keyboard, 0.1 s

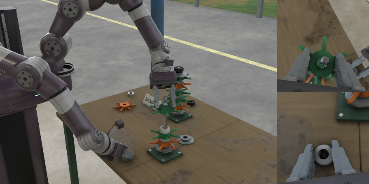R -64 709 1039, 48 65 59, 77 1 -63, 34. L 85 521 1057, 6 74 -67, -100 1 -8, 47. Base. Camera 731, -1 40 91, 100 2 0

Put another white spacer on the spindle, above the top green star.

R> x10 L> f17 x10
